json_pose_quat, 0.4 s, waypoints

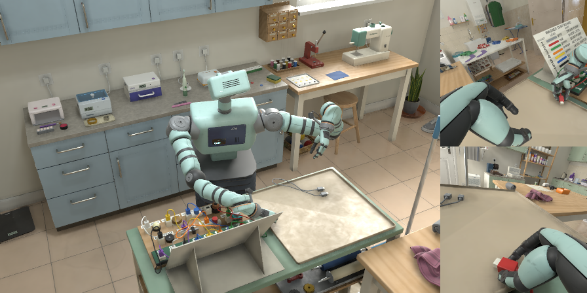R 573 114 27, -45 29 -84, 53 85 0, 7, tips 14 26 104, 13 53 105, 6 37 57. L 430 333 243, 0 -51 -86, -100 0 0, 16, tips 13 -19 105, 12 -59 105, 5 -36 62. Base. Camera 1916 -290 1320, -83 12 -55, 16 99 -2
{"right": {"position": [0.573, 0.114, 0.027], "rotation": [0.268, -0.264, -0.923, -0.079], "gripper": 0.007, "thumb": [0.014, 0.026, 0.104], "index": [0.013, 0.053, 0.105], "middle": [0.006, 0.037, 0.057]}, "left": {"position": [0.430, 0.333, 0.243], "rotation": [0.185, 0.683, -0.682, 0.187], "gripper": 0.016, "thumb": [0.013, -0.019, 0.105], "index": [0.012, -0.059, 0.105], "middle": [0.005, -0.036, 0.062]}, "base": [0.000, 0.000, 0.000]}

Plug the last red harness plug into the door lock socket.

{"right": {"position": [0.573, 0.114, 0.049], "gripper": 0.000, "thumb": [0.014, 0.030, 0.103], "index": [0.013, 0.048, 0.104], "middle": [0.005, 0.037, 0.056]}, "left": {"index": [0.012, -0.059, 0.106], "middle": [0.005, -0.037, 0.062]}}
